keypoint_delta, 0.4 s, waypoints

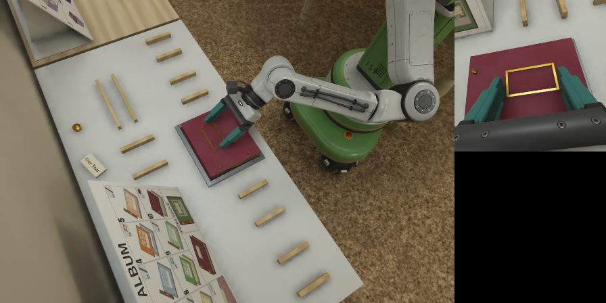R 18 719 405, -65 66 -38, -50 0 87, 78. Base. Camera 773, 6 90 43, 100 -6 0

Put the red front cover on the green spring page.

R500500500507501487492500513 B500499500
